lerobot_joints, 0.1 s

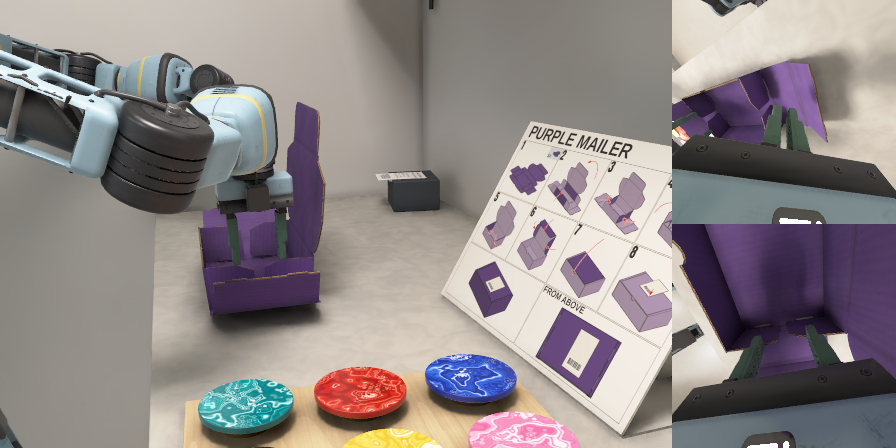R joints 73 22 -76 90 -115 93 -21, 460 -82 84, 1 0 -100, 100 -8 1, 59. L joints 75 51 -73 93 93 -76 -3, 471 243 126, -4 -37 -93, 64 70 -31, 8. Torso joints 505. Base. Camera 242 -1061 397, 32 91 -26, 94 -34 -4
{"right_j1.pos": 73.4, "right_j2.pos": 21.9, "right_j3.pos": -75.9, "right_j4.pos": 90.4, "right_j5.pos": -115.4, "right_j6.pos": 92.7, "right_j7.pos": -20.7, "right_grip.pos": 54, "left_j1.pos": 75.4, "left_j2.pos": 51.4, "left_j3.pos": -72.9, "left_j4.pos": 93.5, "left_j5.pos": 93.1, "left_j6.pos": -76.2, "left_j7.pos": -3.2, "left_grip.pos": 8, "t1.pos": 505.3, "forward.pos": 0.0, "left.pos": 0.0, "turn_left.pos": 0.0}

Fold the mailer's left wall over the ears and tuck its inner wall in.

{"right_j1.pos": 73.0, "right_j2.pos": 21.8, "right_j3.pos": -76.2, "right_j4.pos": 89.2, "right_j5.pos": -115.5, "right_j6.pos": 92.1, "right_j7.pos": -21.4, "right_grip.pos": 54, "left_j1.pos": 73.8, "left_j2.pos": 52.8, "left_j3.pos": -70.9, "left_j4.pos": 88.9, "left_j5.pos": 96.3, "left_j6.pos": -74.3, "left_j7.pos": -1.5, "left_grip.pos": 6, "t1.pos": 504.7, "forward.pos": 0.0, "left.pos": 0.0, "turn_left.pos": 0.0}
